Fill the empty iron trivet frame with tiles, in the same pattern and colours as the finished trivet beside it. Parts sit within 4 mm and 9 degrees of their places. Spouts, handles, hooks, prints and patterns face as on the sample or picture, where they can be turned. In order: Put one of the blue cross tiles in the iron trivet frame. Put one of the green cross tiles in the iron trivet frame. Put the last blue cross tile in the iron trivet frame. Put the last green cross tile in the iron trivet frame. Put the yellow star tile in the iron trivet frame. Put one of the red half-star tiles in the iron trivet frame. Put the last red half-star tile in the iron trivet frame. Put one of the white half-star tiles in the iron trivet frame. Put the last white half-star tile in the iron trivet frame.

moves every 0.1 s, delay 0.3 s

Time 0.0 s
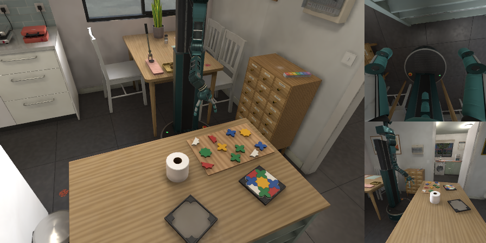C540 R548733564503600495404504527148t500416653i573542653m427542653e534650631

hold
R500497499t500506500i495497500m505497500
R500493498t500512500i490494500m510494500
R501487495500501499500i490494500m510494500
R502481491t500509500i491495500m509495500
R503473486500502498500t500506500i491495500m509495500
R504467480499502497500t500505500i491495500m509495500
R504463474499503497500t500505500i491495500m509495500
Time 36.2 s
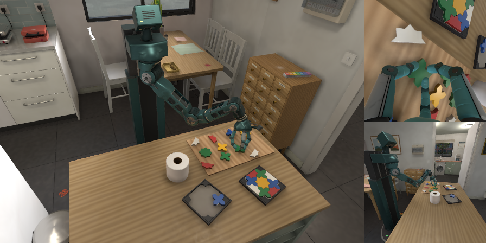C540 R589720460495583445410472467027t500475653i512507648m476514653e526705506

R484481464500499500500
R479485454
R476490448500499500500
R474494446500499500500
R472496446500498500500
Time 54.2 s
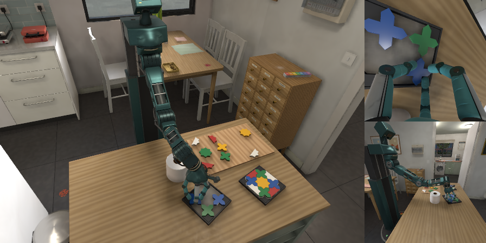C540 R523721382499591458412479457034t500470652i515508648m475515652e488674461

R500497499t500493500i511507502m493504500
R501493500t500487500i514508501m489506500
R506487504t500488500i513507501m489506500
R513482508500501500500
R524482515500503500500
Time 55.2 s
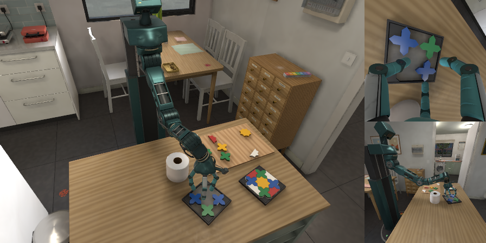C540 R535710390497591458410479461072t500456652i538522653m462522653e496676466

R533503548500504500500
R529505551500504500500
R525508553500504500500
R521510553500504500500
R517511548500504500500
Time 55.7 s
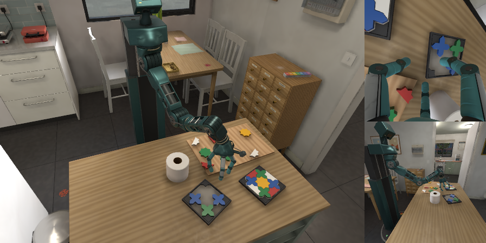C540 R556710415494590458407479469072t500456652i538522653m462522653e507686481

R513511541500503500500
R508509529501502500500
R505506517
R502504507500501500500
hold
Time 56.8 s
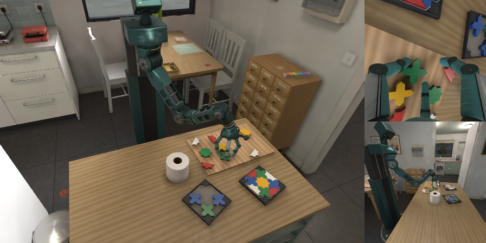C540 R566717443490590458405479477072t500456652i538522653m462522653e509695497

R501510503t500512500i489494500m511494500
R500508502t500512500i489494500m511494500
R500504501t500502500i497498499m503498499
Rt500505498i493496497m507496497
Rt500507496i491495495m510494495
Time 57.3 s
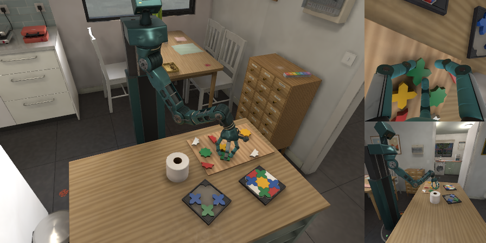C540 R566721445490591459405478476041t500471653i525514653m475515653e509697499

Rt500509497i490494496m511494496
hold
Rm510494496
Rt500508498m511494496
R500497500t500509497
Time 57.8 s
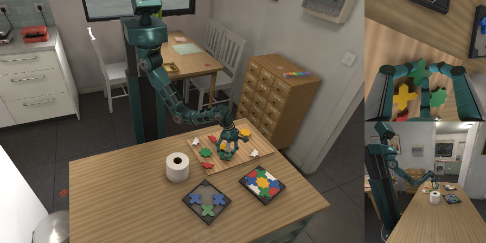C540 R566722445490591459405478476029t500473652i514508648m477513652e508697499

R500494499
R498488495
R496483490500499500500
R492480479500498500500
R487480468500496500500
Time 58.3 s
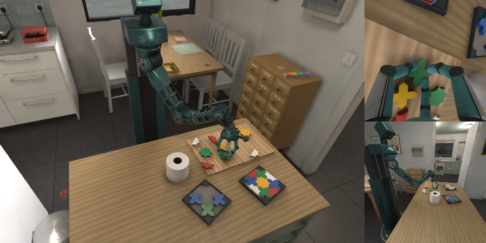C540 R566719445490591459405479476028t500474652i513507648m477513652e509696498

R481485459500495500500
R477490453500495500500
R474495451500494500500
R471499452500494500500
R469503454500494500500
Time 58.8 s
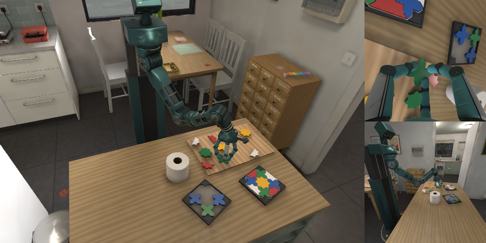C540 R558710426493591458407479470028t500474652i513507648m477513652e508689486

R469506456500494500500
R471508461500495500500
R474510468500496500500t500508498i501500501m509494497
R481509479499497500500t500507498i502501502m507495498
R489506487499498500500
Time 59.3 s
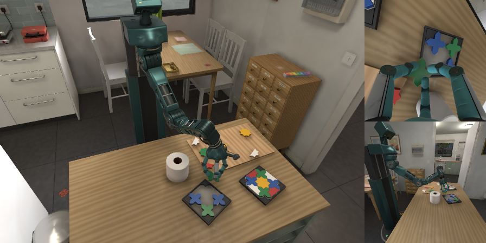C540 R542712401497591458411479459028t500474652i513507648m477513652e498682471

R496503495
R499500499
hold
hold
hold
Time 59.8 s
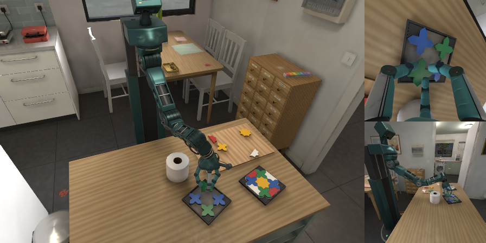C540 R536715394499591458413478457030t500474652i514508650m476514653e495680468

hold
hold
hold
R500500501
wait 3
R500502500
R500505500
R500509500
R500511500
R499511500
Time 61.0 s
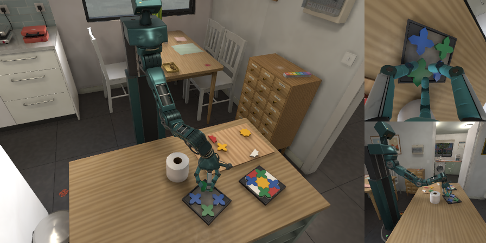C540 R537716395499591458413478457030t500474652i514508650m476514653e495680468

R499510501
R500506501
R500503502
R500501502
R500501502
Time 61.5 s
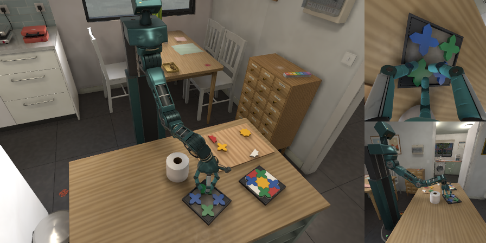C540 R536722395499591458413478457030t500474652i514508650m476514653e494682469

hold
Rm509495497
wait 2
R500501500t500503499m504498499
R500501499t500501500m499500500
Rt500499500i501501500
R499501499t500498500i502501500m499501500
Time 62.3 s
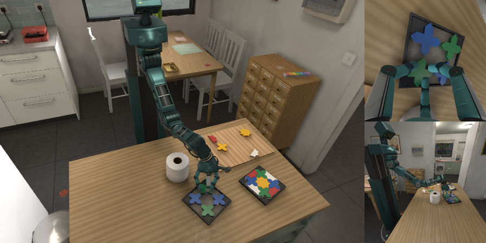C540 R536722395499590457413478457030t500474652i514508650m477514653e494683470

Rt500497500i503502500m498501500
R500500500t500497500i503502500m497502500
R500495500t500491500i512507502m492505500
R500491500t500484499i517510502m489506499
R501490501t500480499i521512502m486508500
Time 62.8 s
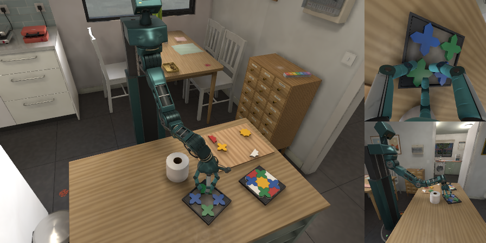C540 R536722395499591458413478457036t500470653i517510650m474515653e494682469

R503491503500499500500t500482500i520512501m485509500
R510489509499497500500t500487500i518510500m486508500
R517486517499495500500i512507500
R525486528500493500500t500497500
R532488536500492500500
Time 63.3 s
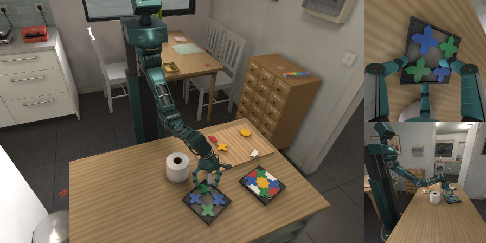C540 R538717397500590457413478455085t500446652i542524652m456525653e495682470

R535491541499490500500
R536494543499489500500
R535496545500489500500
R535496546500489500500
R535497546500489499500
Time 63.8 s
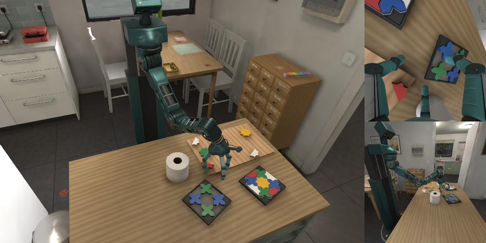C540 R553711414506590456421478443096t500443652i549528652m451528652e501685476

R534498546499489499500
R534500546499489500500
R534500546500488500500
R534501546500488499500
R534502546500489499500
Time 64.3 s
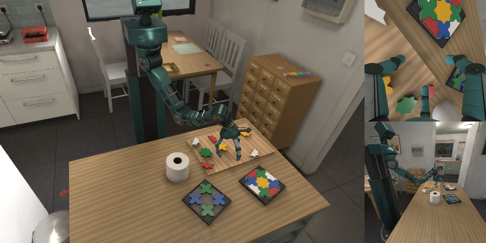C540 R575710443517589457436477427096t500443652i549528652m451528652e512690491

R534504546500489499500
R533504547499488499500
R532506547499488499500
R531507546500489499500
R527508542500491500500
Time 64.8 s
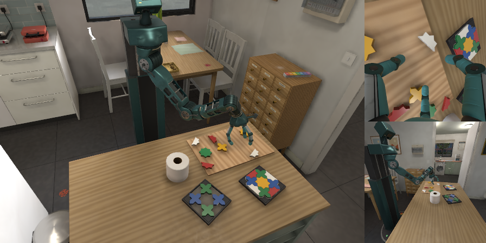C540 R593711469526588461454476415096t500443652i549528652m451528652e520690502

R522508536500492499500
R515507526500494499500
R508505516500496500500
R504502507
hold
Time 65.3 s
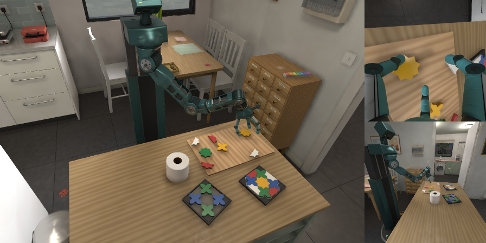C540 R607716490533588465468476408096t500443652i549528652m451528652e525688512

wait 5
R499500500
hold
hold
hold
R499504501t500506500i495497500m505497500
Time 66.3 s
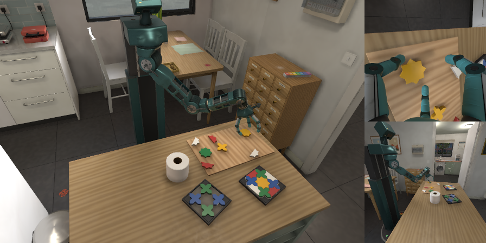C540 R608716492534588466470476408096t500443652i549528652m451528652e525688513

R498508502t500512500i490494500m510494500
R498510503t500512500i489494500m510494500
R499509502t500512500i490494500m510494500
R499507501500501499500t500512500i490494500m510494500
Rt500504500i497498500m504498500
R500501500500500500500t500503499i495497499m505497499
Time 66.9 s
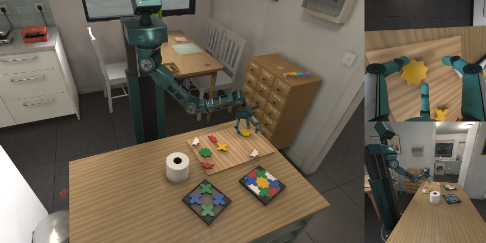C540 R607719493534588466469476408075t500455652i540523652m460523652e524690513

Rt500505498i493496498m509495497
Rt500508498i490494497m512493497
Rm511494497
Rt500510498i494496498m512493497
hold
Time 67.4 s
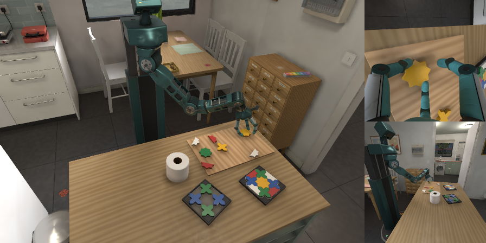C540 R607721493534588466469476408059t500461652i530517651m465520652e523691514

R500498500i498499500
R499494499
R496488495500502500500
R492485488500504500500t500509499i497498500m511494498
R486482477500507500500
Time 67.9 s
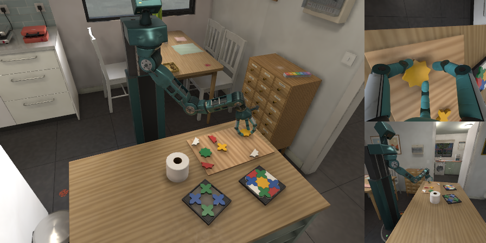C540 R607720493534588466469476408051t500463652i523513649m467519652e523690514

R479482467500510500500
R473486458500513500500t500509497i499500500m508495498
R468491452500515500500t500507498i503502501m505497499
R467494450500516501500t500505498i505503501m503498499
R468496450500516501500t500504499i506504502m501498500
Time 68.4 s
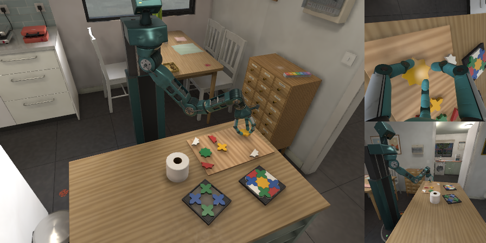C540 R599711481530588462457476413044t500465653i520511649m471517652e521690507

R468497450500516500500t500503499i505503502m501498500
R467498450500516500500t500505499i502501501m503497499
R468498450500516500500t500507498i497498499m507495498
R468498450500516500500m507494498
R468500450499515500500t500509498i495497499m508494498
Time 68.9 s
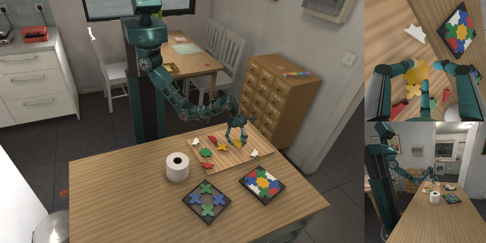C540 R581709453517588455433477429050t500465652i526515651m469518652e514691496

R468501450499515501500t500508498i498499499m507494498
R468501450500516500500t500507498m506495498
R467502450500516500500t500506499i503501501m504496499
R467503450499516500500t500505499i504502502m503497500
R468504450499516500500t500504499i505503502m502497500
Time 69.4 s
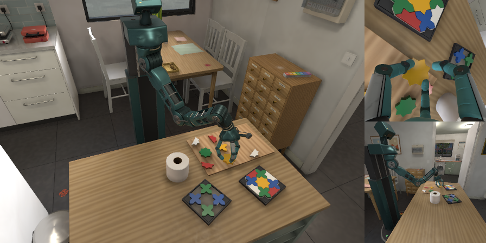C540 R563709425502588453415476452046t500465652i521512650m470517652e507688483

R468505450500515500500t500503499m502498500
R469507452500515500500m502498499
R472508456499514500500t500502499i502501500m502498499
R476508463499511500500m502498499
R484506474500508500500t500503499m503497499
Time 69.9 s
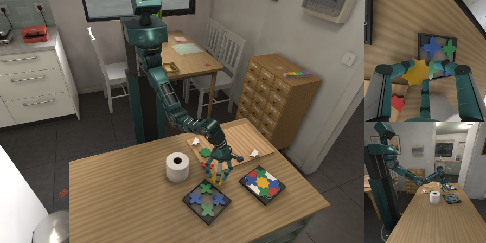C540 R545711397488588455405477480050t500465653i526515652m469518653e502679470

R491504485500505500500t500506498i497498499m506495498
R496501493499502500500t500509498i493496498m509493497
Rt500510498i492495498m510493497
Rm510493497
Rt500508498i499499500m508494498
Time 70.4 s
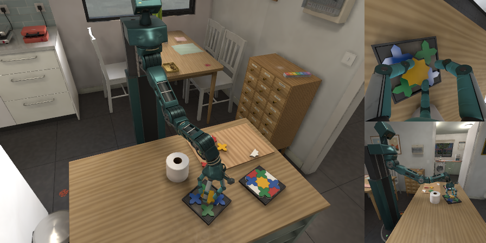C540 R535715381480588457403476496050t500465652i526515651m470518652e499670463

Rt500506498i503502501m505496499
R500500500t500505498i505503501m503497499
Rt500504498i505503501m502497499
R500500500t500503499i504503501m502497499
Ri503502501m502498499
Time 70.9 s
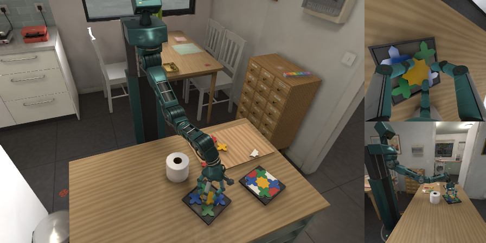C540 R535715381480588457403476496045t500465653i521512650m470517652e499671464

Rt500506499i499499500m506495499
Rt500508498i495497499m508494498
Rt500509498i494497498m509493498
R499501501499500498500t500507498i497498499m507494498
R498502501497500496500t500506498i502501500m504496498
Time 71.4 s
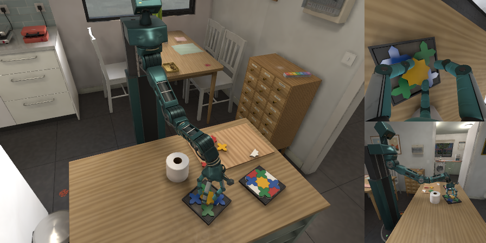C540 R535715381480588457403476496050t500465653i526515651m470518652e499671464

R497503502496500494500t500505499i504502501m503497499
R496502502495500493500t500504499i505503501m502497499
R496503502496500495500t500503499i504502501m502497500
R499504501t500504499i502501501m502497500
R500504500t500505498i499499500m504496499
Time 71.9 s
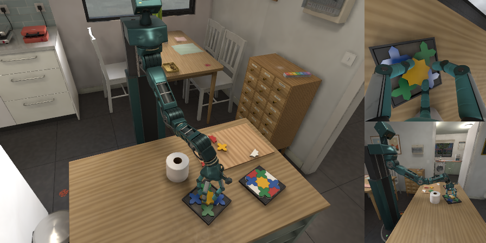C540 R534716382486587453402483497048t500465653i524514651m470518652e496678467

R500504500t500506498i497498499m506495498
Rm506495498
Rm506495499
Rm506495498
Rm505495498
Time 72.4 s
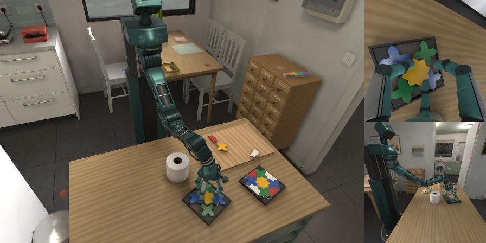C540 R534718382489586450401486497049t500465652i525514651m469518652e495681468

Rm505495498
Ri501500501m504495499
Rm505495499
Rt500503499i499500500m503497499
R500500499t500499500i499500499m501500500
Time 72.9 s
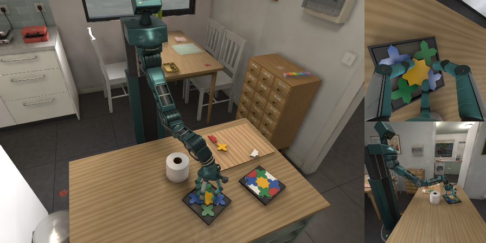C540 R533718382489586450401486497048t500465652i524514651m470517652e495681468

Ri500500499m499500500
Rt500498500i502501500m498501500
Rt500498500i503502500m497501500
Rt500496500i506504501m496502500
Rt500495500i510506501m495503500
